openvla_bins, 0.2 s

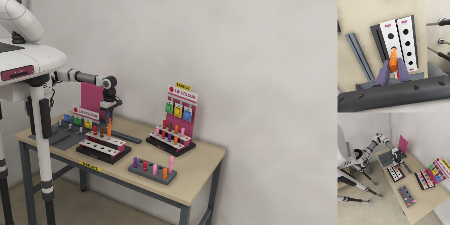R -340 42 1761, -8 92 39, -45 31 -84, 20. Base. Camera 948, 8 -92 -39

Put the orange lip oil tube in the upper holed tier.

127 132 130 128 128 128 0 128 128 128
